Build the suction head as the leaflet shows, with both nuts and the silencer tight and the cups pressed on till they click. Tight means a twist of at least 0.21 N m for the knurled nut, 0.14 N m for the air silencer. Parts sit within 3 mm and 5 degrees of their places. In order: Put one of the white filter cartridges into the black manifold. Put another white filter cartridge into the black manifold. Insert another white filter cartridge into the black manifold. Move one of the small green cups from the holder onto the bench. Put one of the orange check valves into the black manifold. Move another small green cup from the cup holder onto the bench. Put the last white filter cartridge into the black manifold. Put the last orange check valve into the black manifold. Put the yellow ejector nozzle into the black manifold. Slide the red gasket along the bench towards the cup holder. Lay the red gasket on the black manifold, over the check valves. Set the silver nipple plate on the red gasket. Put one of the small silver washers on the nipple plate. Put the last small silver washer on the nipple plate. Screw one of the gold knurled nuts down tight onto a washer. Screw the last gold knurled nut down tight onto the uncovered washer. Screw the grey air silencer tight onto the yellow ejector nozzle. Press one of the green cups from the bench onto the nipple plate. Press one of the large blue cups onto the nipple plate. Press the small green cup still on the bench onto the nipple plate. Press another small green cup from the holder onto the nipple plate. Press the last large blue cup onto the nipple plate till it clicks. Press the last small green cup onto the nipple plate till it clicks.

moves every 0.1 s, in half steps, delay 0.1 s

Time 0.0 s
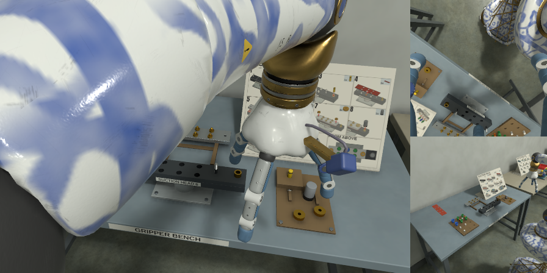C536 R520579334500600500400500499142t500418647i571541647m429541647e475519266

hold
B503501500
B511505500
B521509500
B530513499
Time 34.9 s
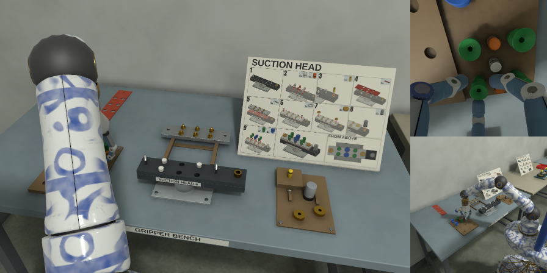C536 R422649436500600500576500565033t500475647i521513647m478512647e445550367

hold
Rt500505500i495497500m505497500
hold
Rt500506500i495497500m505497500
Rt500505500i495497500m505497500
Rt500505500i495497500m505497500
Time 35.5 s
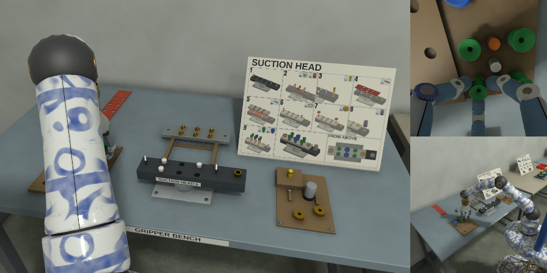C536 R422649436500600500576500565022t500481647i516510647m483509647e445550367

Rt500501499i498499499m502499499
R500496500t500506497i492495495m508496496
R500492500t500511495i486492492m514492492
R500484500t500514494i483490490m517490490
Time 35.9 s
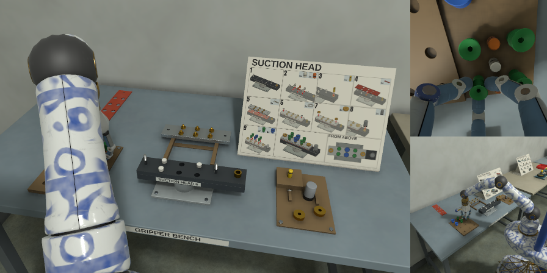C536 R422649436500600500576500565019t500483647i515509647m485508647e445550367

R503478500m516491490
R518480499
R535490496t500512494
R552500496
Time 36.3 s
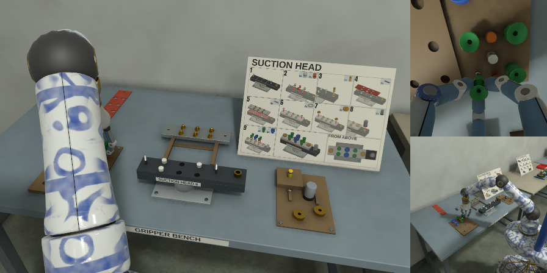C536 R423645436500600501576500565017t500484646i515509647m486508646e446548365

R562508496
R558512495
R547514497
R531512498
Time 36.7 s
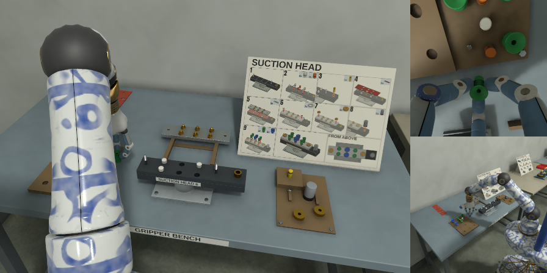C536 R436647435500600501576500565017t500484646i515509647m486508646e452546364

R518510499
R508508499
R506504499
hold
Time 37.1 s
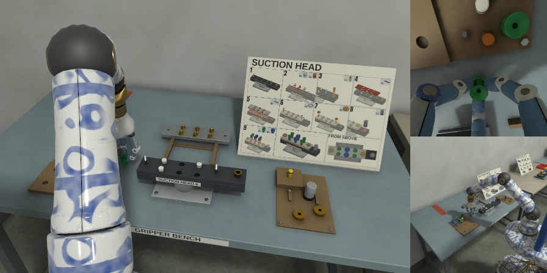C536 R439649434500600500576500565017t500484646i515509647m486508646e454546365

hold
hold
R499500502499500502500
R500504500
R500508500499500502500
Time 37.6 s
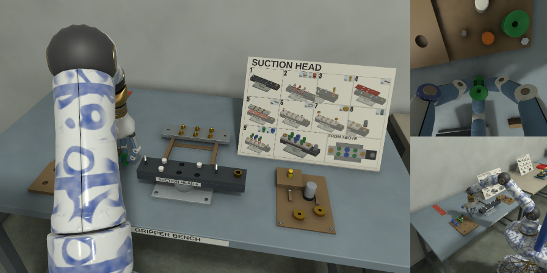C536 R440649434500600500576500565017t500484646i515509647m486508646e454546365

R500510500500500503500
R500510500500500503500
hold
R500500500
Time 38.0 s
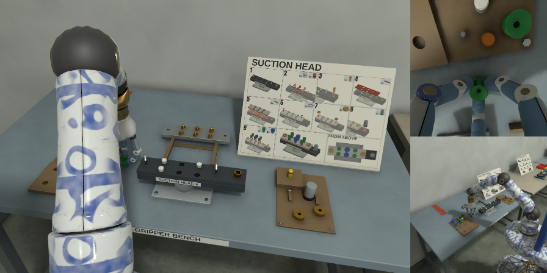C536 R440651434498600500576501565017t500484646i515509646m486508646e455547366

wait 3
Ri484489491m515491492
hold
Rt500511495i486491492m513492493
Rt500505498i494496497m505497497
Rt500499500i500501500m500501500
Rt500499500i501501500m499501500
R500500500t500498500i501501500m499501500
Rt500498500i502501500m498501500
Rt500496500i504502500m496502500
R500494500t500496500i504502500m496502500
R500488500
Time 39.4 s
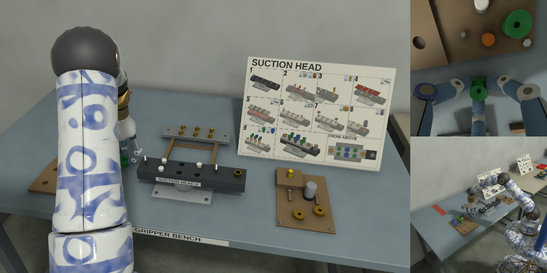C536 R440651434498600500576502565023t500480647i517510647m483510646e455547366

R500480500t500498500
R500472500500498500500
R493472502500486500500
R484476508501470498500
